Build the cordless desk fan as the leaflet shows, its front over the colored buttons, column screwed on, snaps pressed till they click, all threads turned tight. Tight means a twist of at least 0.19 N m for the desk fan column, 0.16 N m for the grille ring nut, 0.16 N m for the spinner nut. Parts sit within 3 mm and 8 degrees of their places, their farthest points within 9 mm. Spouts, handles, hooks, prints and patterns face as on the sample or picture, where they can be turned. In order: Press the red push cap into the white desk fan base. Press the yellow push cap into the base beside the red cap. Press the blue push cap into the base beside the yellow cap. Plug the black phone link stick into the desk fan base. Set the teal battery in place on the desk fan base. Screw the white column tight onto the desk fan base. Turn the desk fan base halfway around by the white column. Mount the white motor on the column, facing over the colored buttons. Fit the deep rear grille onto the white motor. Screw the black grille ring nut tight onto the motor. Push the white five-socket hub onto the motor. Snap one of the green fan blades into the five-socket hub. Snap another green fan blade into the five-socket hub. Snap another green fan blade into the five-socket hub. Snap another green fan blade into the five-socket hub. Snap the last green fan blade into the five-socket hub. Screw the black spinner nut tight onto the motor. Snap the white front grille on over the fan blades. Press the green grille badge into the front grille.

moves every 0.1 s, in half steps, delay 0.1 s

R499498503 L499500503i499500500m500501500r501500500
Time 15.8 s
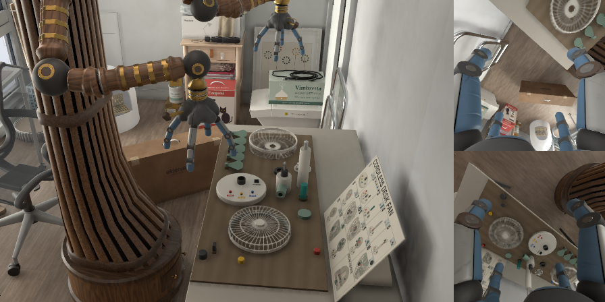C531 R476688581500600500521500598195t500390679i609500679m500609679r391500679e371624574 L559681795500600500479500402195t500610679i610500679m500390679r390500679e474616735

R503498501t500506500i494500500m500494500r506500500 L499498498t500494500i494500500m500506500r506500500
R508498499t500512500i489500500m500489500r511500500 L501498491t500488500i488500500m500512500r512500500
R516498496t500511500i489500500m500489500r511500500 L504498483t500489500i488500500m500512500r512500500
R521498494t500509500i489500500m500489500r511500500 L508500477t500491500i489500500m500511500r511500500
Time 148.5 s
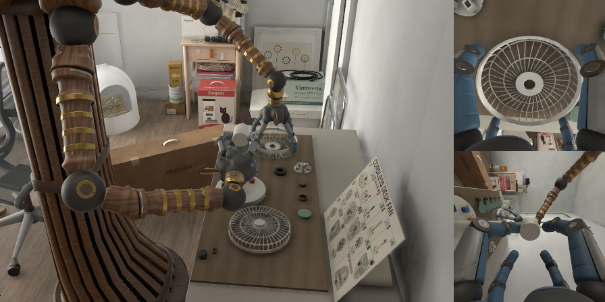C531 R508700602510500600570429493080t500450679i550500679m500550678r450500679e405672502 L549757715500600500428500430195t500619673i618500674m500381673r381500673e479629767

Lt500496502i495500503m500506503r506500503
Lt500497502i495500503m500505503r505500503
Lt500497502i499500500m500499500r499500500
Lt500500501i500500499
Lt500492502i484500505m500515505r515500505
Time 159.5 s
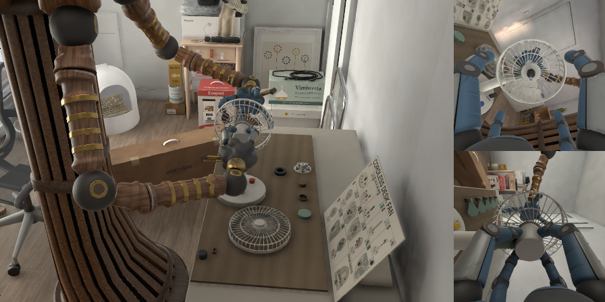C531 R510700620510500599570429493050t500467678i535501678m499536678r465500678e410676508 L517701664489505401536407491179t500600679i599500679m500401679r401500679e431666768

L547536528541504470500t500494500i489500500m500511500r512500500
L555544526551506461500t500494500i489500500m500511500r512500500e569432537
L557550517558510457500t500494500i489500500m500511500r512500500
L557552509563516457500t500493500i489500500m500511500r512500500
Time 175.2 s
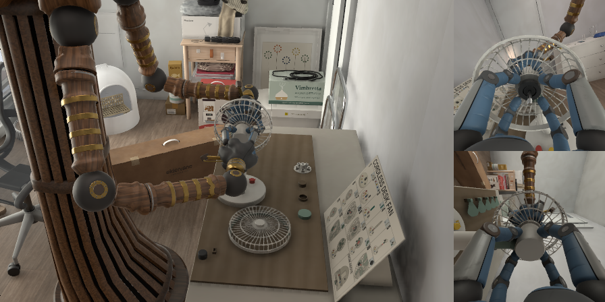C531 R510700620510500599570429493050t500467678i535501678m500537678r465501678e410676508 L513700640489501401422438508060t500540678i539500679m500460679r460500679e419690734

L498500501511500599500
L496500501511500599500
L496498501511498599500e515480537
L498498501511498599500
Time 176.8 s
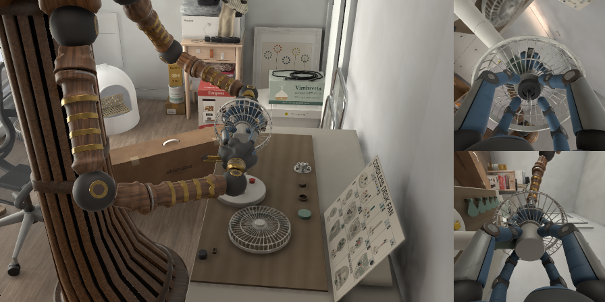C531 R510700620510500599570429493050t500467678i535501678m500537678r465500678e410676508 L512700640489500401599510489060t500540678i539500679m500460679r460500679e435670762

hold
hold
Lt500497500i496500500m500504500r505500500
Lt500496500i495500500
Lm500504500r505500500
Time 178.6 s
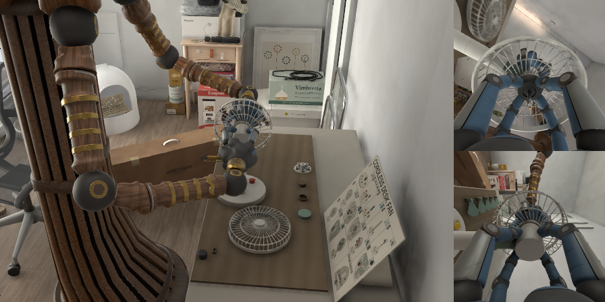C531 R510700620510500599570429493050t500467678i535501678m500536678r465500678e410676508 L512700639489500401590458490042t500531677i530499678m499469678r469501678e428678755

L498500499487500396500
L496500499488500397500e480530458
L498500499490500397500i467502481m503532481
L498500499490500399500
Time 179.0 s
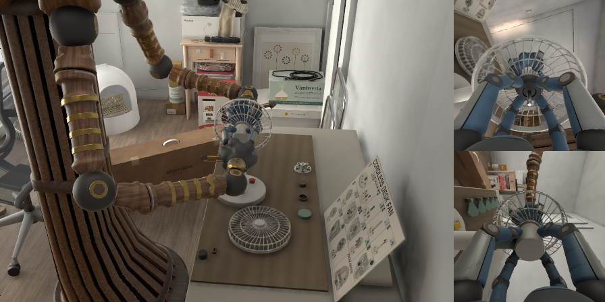C531 R510700620510500600570429493050t500467678i535501678m500537678r465501678e410676507 L512700639489499401533406497042t500531677i530499678m499469678r469501678e423685745

L498500499489500401500
L498500499489500401500
L498500499491500401500e494516464
L498500499491500401500
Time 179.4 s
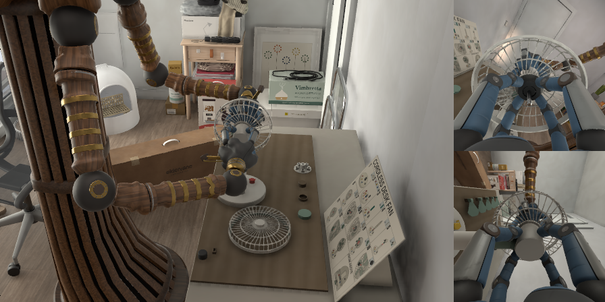C531 R510700620510500599570429493050t500467678i535501678m500537678r465501678e410676507 L512700639489499401460409505042t500531678i531500678m500469678r469501678e419690736

L498500499489500401500
L498500499489500403500
L498500499491500403500e499510473
Rt500528484i458500474r540499476 L498500499491500401500
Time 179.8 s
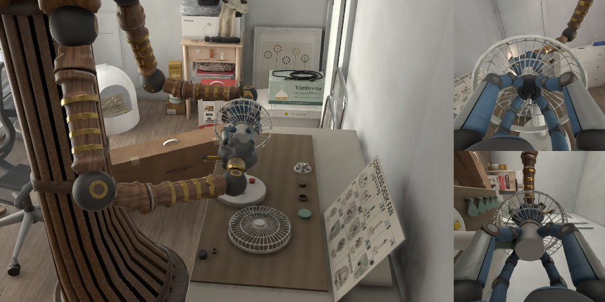C531 R510700620510500599570429493050t500467678i535501678m500537678r465501678e410676508 L512700639489499401405469510042t500531677i531500678m500469678r469501678e417693728

L498500499489500401500
L498500499489500401500
L498500499491500403500
L498498499492498405500e500504479
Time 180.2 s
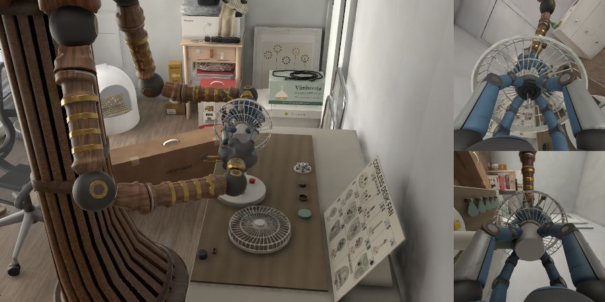C531 R510700620510500599570429493050t500467678i535501678m500536678r465500678e410676508 L512700639489499401407534510042t500531677i531500678m500469678r469500678e417695721

L498498499490498405500
L498500499490500405500
L498500499490500405500
L498498499490500405500
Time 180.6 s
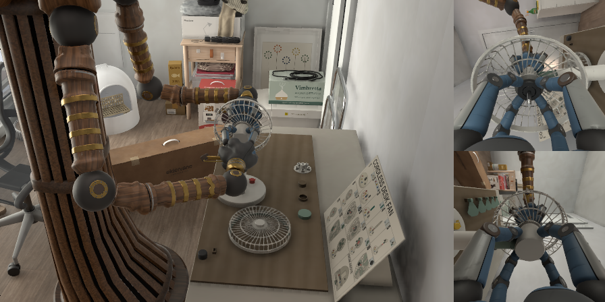C531 R510700620510500599570429493050t500467678i535501678m500537678r465500678e410676508 L512700639489500401452588505042t500530677i531500678m500468678r469500678e416696716

L498498499490498405500e502504485
L498498499490498405500
L498498499490500405500
L498498499490500405500
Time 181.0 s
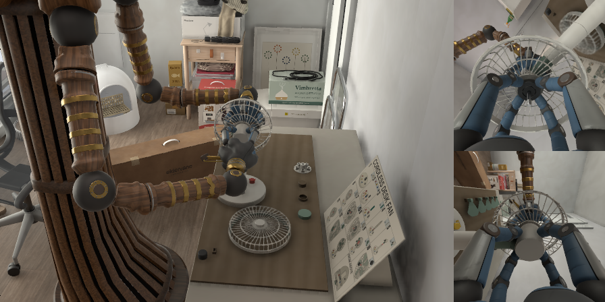C531 R510700620510500599570429493050t500467678i535501678m500537678r465500678e410676508 L512700639489500401522598497042t500530677i531500678m500469678r469500678e416697712

L498500499490498407500
L496498499488498408500e500502485
L496498499488500406500
L498500501490500405500
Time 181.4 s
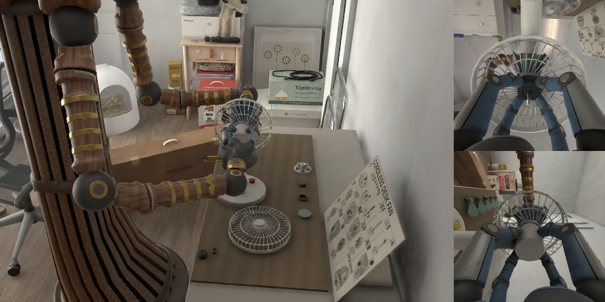C531 R510700620510500599570429493050t500467678i535501678m500537678r465500678e410676508 L512700639489500401580559491042t500530677i531500678m500469678r469500678e416697709

L498500499491498409500e501502487
L496498499494498441500
L496500499496500478500
Li467502481r534498480
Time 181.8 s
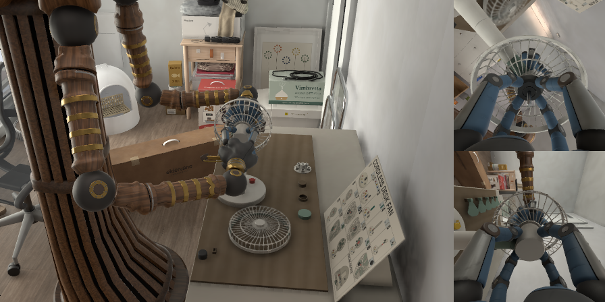C531 R510700620510500599570429493050t500467678i535501678m500537678r465500678e410676508 L512700639489500401599510489042t500530677i531500678m500469678r469500678e416698707

hold
Lt500482491i473502486m502527486r529498485
L496498501499500498500t500493497i489501496m501511496r512499496
Lt500501500i500500501m500499500r499500500
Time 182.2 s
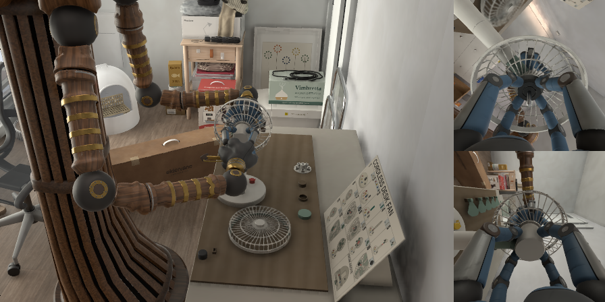C531 R510700620510500599570429493050t500467678i535501678m500537678r465500678e410676508 L512700639489499401599509489043t500531678i531500678m500468678r468500679e416697707

L496500501502500522500t500501500i501500500
L496500499506500552500t500501499i501500499m500499499r499500499
L496498499509500574500t500502499i502500499m500499499r499500499
L496498501510500587500t500505500i506500500m500496500r495500500e500498516
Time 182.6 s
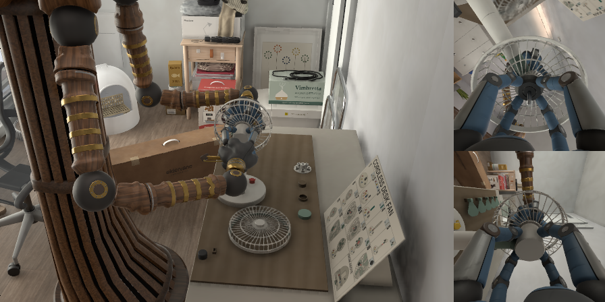C531 R510700620510500599570429493050t500467678i535501678m499537678r465500678e410676508 L512700639489500401590542490048t500533677i533500678m500466678r466500679e416697707

L496498501510500593500t500507501i507500500m500494500r494500500
L496498501510500595500t500504501
L496498501510500593500t500502501i503500500m500497501e502496522
L496500501510500593500
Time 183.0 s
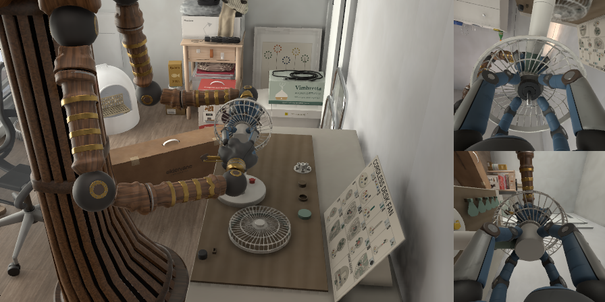C531 R510700620510500599570429493050t500467678i535501678m499536678r465500678e410676508 L512700639489499401541591495059t500539678i540500678m500460678r460500679e416697711

L496500501510500593500
L496498501510500593500
L496498501510502595500
L496498501510502595500e508494527
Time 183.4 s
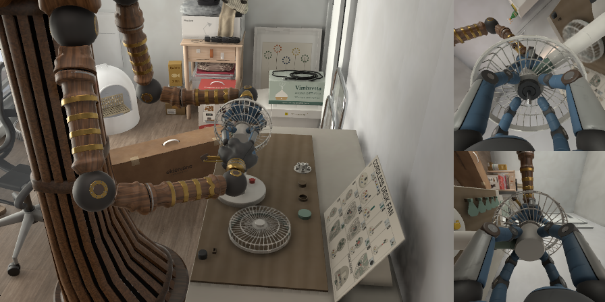C531 R510700620510500599570429493050t500467678i535501678m499537678r465500678e410676508 L512700639489499401472596503060t500539679i540500678m500460679r460500679e416696715

L498500501511500592500
L496498501510500593500
L496498499510500595500
L498500501511500597500e506492529
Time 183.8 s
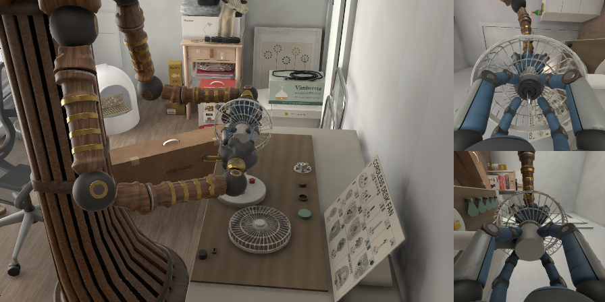C531 R510700620510500599570429493050t500467678i535501678m499537678r465500678e410676508 L512700639489500401411545510060t500539679i540500678m500460679r460500679e416695720

L498498501511500597500
L496500501511500597500
L496498501509500597500
L496500501509500597500e509488533
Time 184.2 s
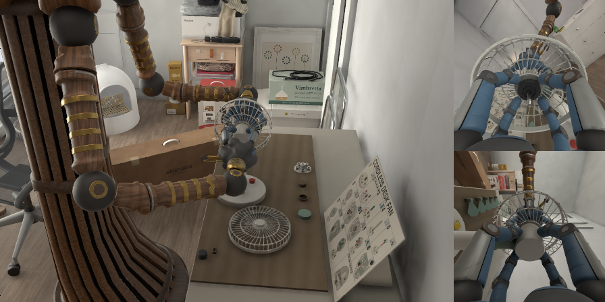C531 R510700620510500599570429493050t500467678i535501678m499537678r465500678e410676508 L512700639489500401402482511060t500539679i540500678m500460679r460500679e417693727

L498498501511500599500
L498500501511500599500
L498498501511500597500
L496498501511500597500
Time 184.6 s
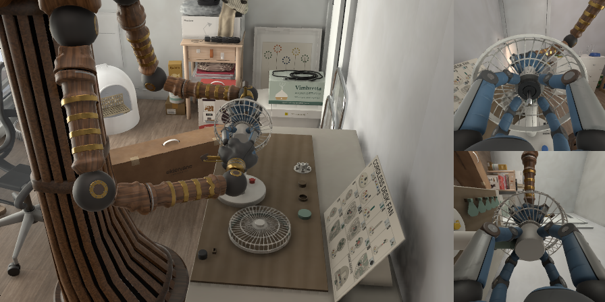C531 R510700620510500599570429493050t500467678i535501678m499537678r465500678e410676508 L512700639489500401449414506060t500539679i540500678m500460679r460500679e419690734

L496498501511500597500
L498498501511498599500e515480539
L498500501512500601500
L496500501510500601500
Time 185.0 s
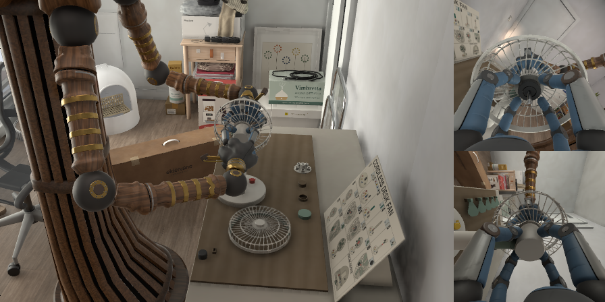C531 R510700620510500599570429493050t500467678i535501678m499537678r465500678e410676508 L512700639489500401522402497060t500539679i540500678m500460679r460500679e422686743

L498500501510500601500e520474540
L498498501512500601500
L498498501512500603500
L496498499511500607500
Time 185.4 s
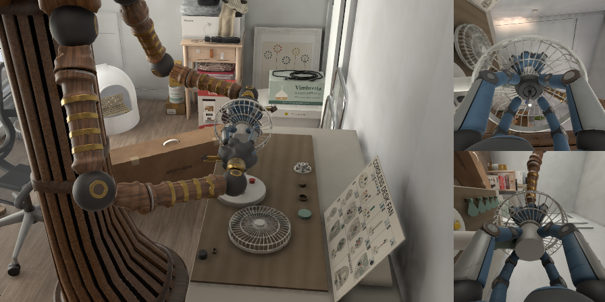C531 R510700620510500599570429493050t500467678i535501678m499537678r465500678e410676508 L512700639489500401578438491060t500539679i540500678m500460679r460500679e427680752

L496498501511500607500
L498498501512500603500e537460544
L498498501509500570500
L498498501504500528500
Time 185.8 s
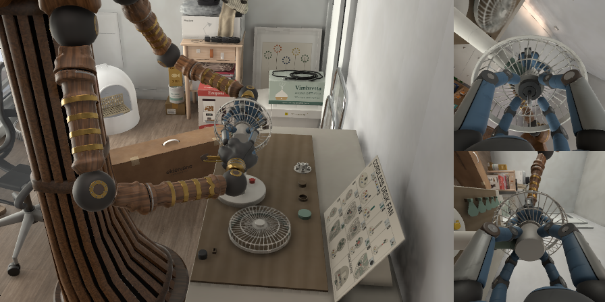C531 R510700620510500599570429493050t500467678i535501678m499537678r465500678e410676507 L512700639489500401599505489060t500539679i540500678m500460679r460500679e434672760

hold
R498500499
Lt500499500i500500501m500502500r501500500
Lt500495500i496500501m500505500r504500500
hold
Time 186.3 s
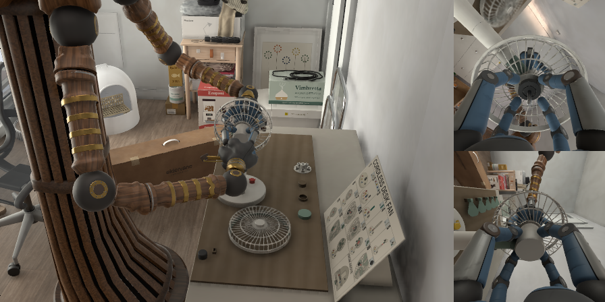C531 R510700620510500599570429493050t500467678i535501678m500537678r465500678e410676508 L512700639489500401599507489055t500537679i538500679m500462679r462500679e434672761

Lt500495500i494500500m500505500r504500500
Lt500495500i494500500m500505500r505500500
Lt500495500i494500500m500505500
Lt500501500i494500500m500506500r505500500
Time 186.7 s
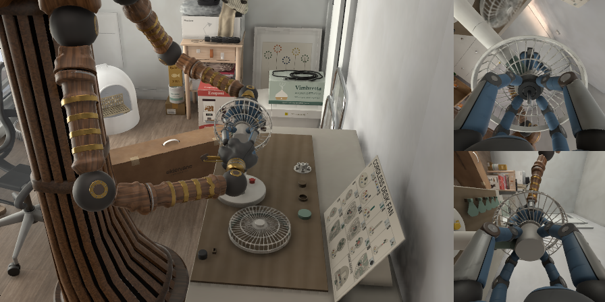C531 R510700620510500599570429493050t500467678i535501678m500537678r465501678e410676508 L512700639489500401599507489047t500533679i533500680m500466679r466500679e434672760

Lt500499499i498500499m500502499r501500500
Lt500491496i487500494m501513494r511500495
Lt500480491i474500486m501525486r524500487
L498500499499500498500t500473486i463500478m501536479r535500480
L498500499498498478500
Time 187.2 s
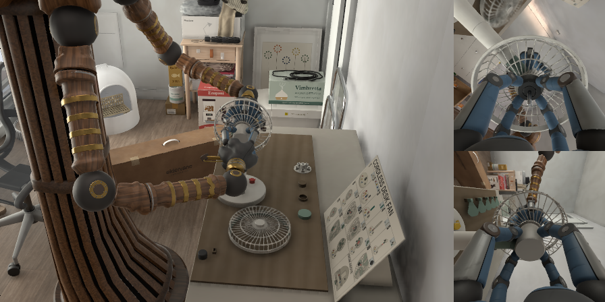C531 R510700620510500599570429493050t500467678i535501678m500537678r465501678e410676508 L512700639489500401599506489043t500531678i531500679m500468678r468500678e434672760

L496498499495498452500i465500479m500535480
L496498499491500426500t500476487
L498500499490500405500r532501481
L498500499489500395500
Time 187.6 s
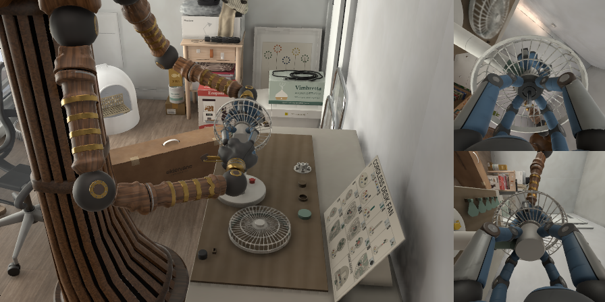C531 R510700620510500600570429493050t500467678i535501678m500537678r465501678e410676508 L512700639489500401593464490043t500531678i531500679m500469678r469500678e428678754

L498498499489500395500e480530458
L498500499490500397500
L498500499490500397500
L498500499488500399500
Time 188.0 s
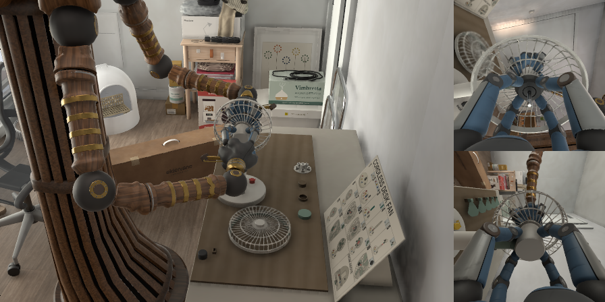C531 R510700620510500600570429493050t500467678i535501678m500537678r465501678e410676508 L512700639490500401540408496042t500531678i531500679m500469678r469500678e422685744

L498500499489502401500
L498500499491500401500e494518464
L498500499491500401500
L498500499491500403500
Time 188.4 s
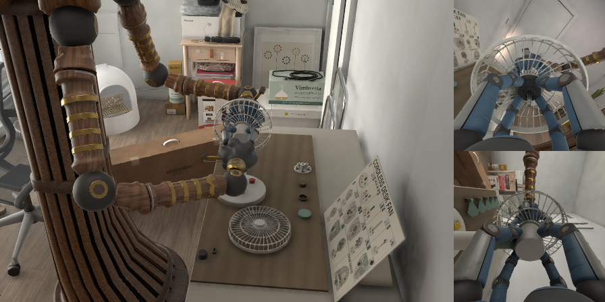C531 R510700620510500600570429493050t500467678i535501678m500537678r465501678e410676508 L512700639490499401466406504042t500531678i531501679m500469678r469500678e419690736

L498500499489500403500
L498500499489500401500
Rt500528485i458501474r540498475 L498500499491500401500
L498500499491500403500e499508475
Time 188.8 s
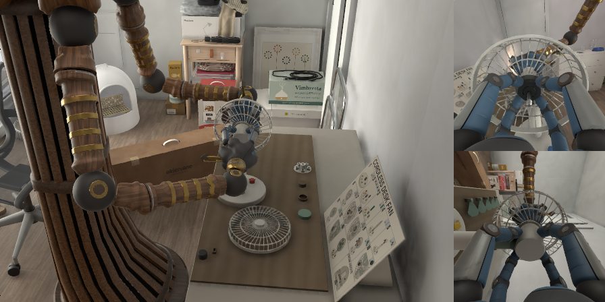C531 R510700620510500600570429493050t500467678i535501678m500537678r465501678e410676508 L512700639490499401412454510042t500531678i531501679m500469678r469500677e417693727

L498500499491500403500
L498500499491500403500
L498500499491500401500
L498500499489500403500
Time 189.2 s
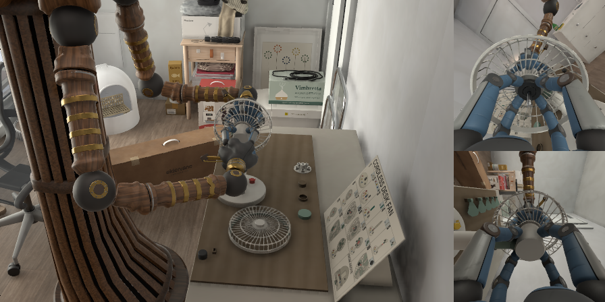C531 R510700620510500600570429493050t500467678i535501678m500537678r465501678e410676508 L512700639489500401404527510042t500531678i531500679m500469678r469500677e416695721

L498500499490500405500
L498500499490500405500i465499479m498534480r532502482e501504481
L498500501490498407500
L498500499490498407500
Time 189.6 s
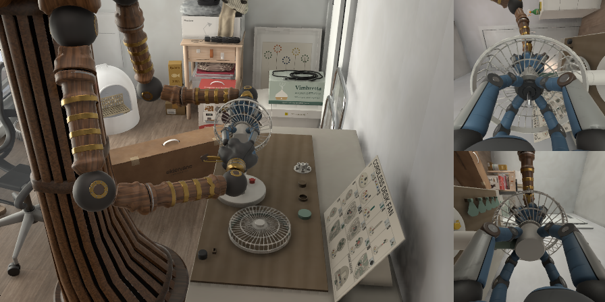C531 R510700620510500600570429493050t500467678i535501678m500537678r465501678e410676508 L512700639489499401446584505042t500531678i531500679m500469678r469500678e416696716

L498498499490500405500
L498498499490500405500
L498498499490498407500e500502485
L498498499490498407500
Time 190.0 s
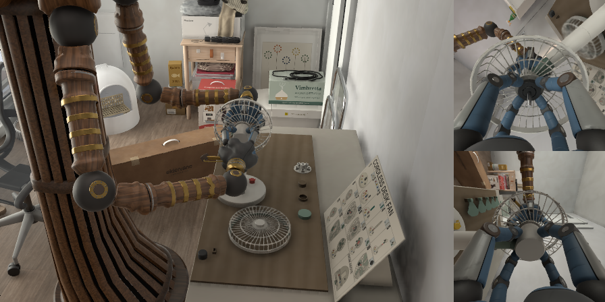C531 R510700620510500599570429493050t500467678i535501678m500537678r465500678e410676508 L512700638489500401522597497042t500531678i531500678m499469678r468500678e415697712

L498500501490500405500
L498500501490500405500
L498498499490498405500e500502485
L496498499490498405500i466501480m501534480
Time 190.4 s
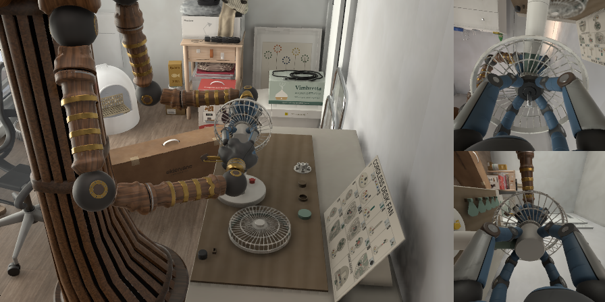C531 R510700620510500599570429493050t500467678i535501678m500537678r465500678e410676508 L512700638489500401581558491042t500531678i530499678m499469678r468501678e416697708

L496498501490500405500
L498498499491500424500
L498498499495500462500
hold
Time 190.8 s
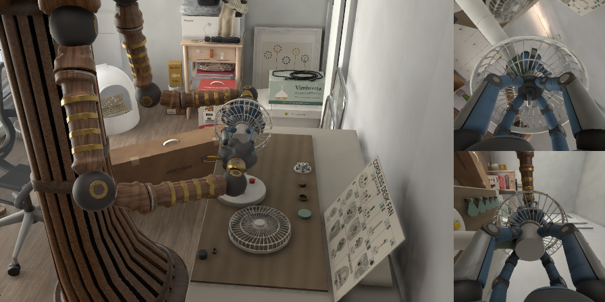C531 R510700620510500599570429493050t500467678i535501678m500537678r465500678e410676508 L512700638489500401599511489042t500531678i530500678m499469678r468500678e416698706

hold
L496500501499500496500t500480490i472501485m501528485r527500486e499500513
L496500501499500498500t500492496i489500495m500511495r511500495e500496529
L496498501502500522500t500501500i501500500m500499500r499500500e501494539
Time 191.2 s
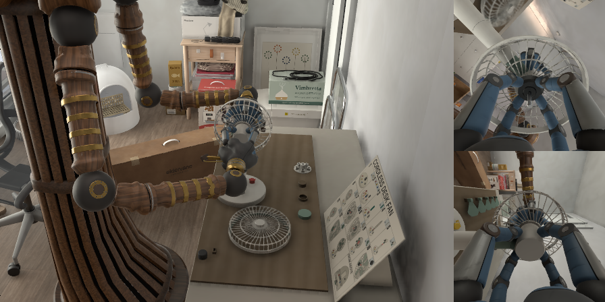C531 R510700620510500599570429493050t500467678i535501678m500537678r465501678e410676508 L512700638489500401599508489043t500531678i531500678m499469678r468500678e416697709

L496498501504500553500t500501500
L496500501507500577500t500501500i501499500m499499500r499501500
L496500501509500591500t500502500i501499500m499499500r498501500e502496522
L496498501510500595500t500505500i506499500m500495500r495500500
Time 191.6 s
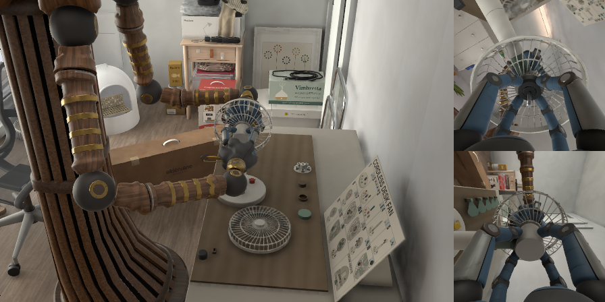C531 R510700620510500599570429493050t500467678i535501678m500537678r465500678e410676508 L512700639489500401586550490047t500533679i533500679m499466679r466500678e416696714

L498498501511500597500t500506500i508500500m500494500r493500500
L498498501511500597500m501495500
L496500501511500597500i503500500r498500500e503492526
L498500501511500597500
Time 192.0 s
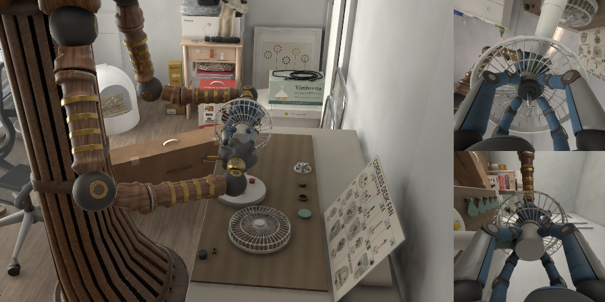C531 R510700620510500599570429493050t500467678i535501678m500537678r465500678e410676508 L512700638489500401530595496059t500539679i540500679m500461679r459500678e416695719

L498500501511500597500
L498498501511500597500e506492529
L496498501511500597500
L496498501509500591500
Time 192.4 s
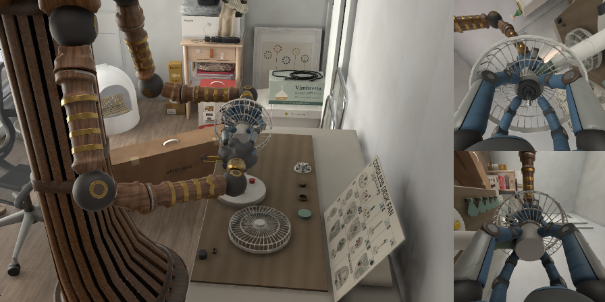C531 R510700620510500599570429493050t500467678i535501678m500537678r465500678e410676508 L512700639489500401450586506059t500539679i540500679m500460679r460500678e417693726

L498500501506500557500
L498498501
hold
hold
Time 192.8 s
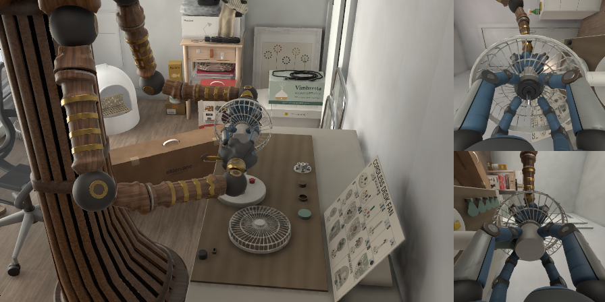C531 R510700620510500599570429493050t500467678i535501678m500537678r465500678e410676508 L512700639489500401430571507059t500539679i540500679m500460679r460500678e417693727

Lt500497500i497500500m500503500r502500500
Lt500495500i495500500m500505500r504500500
Lm500505500
Lt500495500i495500500m500505500r504500500
Lt500495500i495500500m500505500r504500500
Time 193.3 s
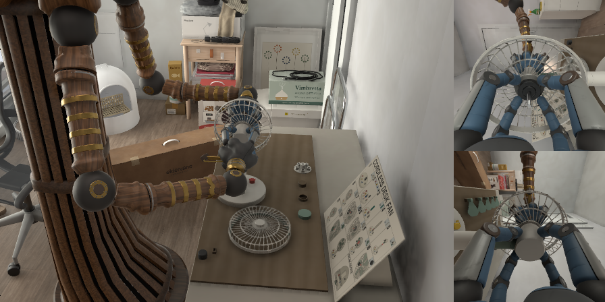C531 R510700620510500599570429493050t500467678i535501678m500537678r465500678e410676508 L512700639489500401430571507050t500535679i536500679m500465679r463500678e417693727

Rm499461476 Lt500495500i495500500m500505500r504500500
Lt500501500i498500500m500500499r504500501
Li500500499m500500499r501500500
L498500499t500489495i486500493m500516493r512500494
Lt500479490i473500486m500529486r525500486
L498500501499500498500t500473486i463500479m500538479r534500480
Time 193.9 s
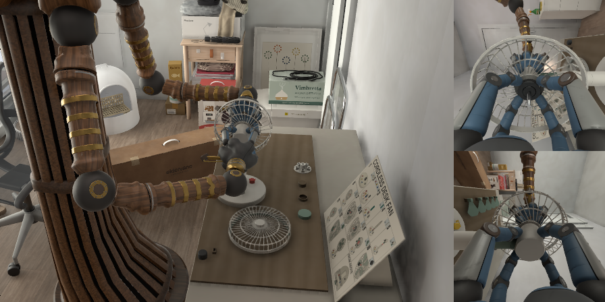C531 R510700620510500599570429493050t500467678i535501678m499537678r465500678e410676508 L512700639489500401430571507045t500532679i532500678m500467679r468500678e417693727

L498498501497500482500i465500480
L498498501496500464500
L498498499492500444500r533498481e503504487
L498498499490500428500t500476487i467502481m503536480r533497481
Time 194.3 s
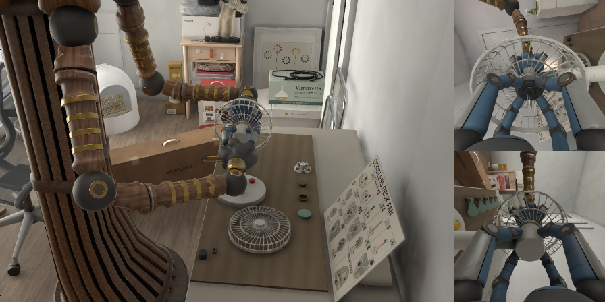C531 R510700620510500599570429493050t500467678i535501678m499537678r465500678e410676508 L512700638489500401445583506043t500530678i530498678m498468678r468502678e417693725

L498498501490498422500
L498498501490498422500
L498498499492500427500
L498498499492500436500
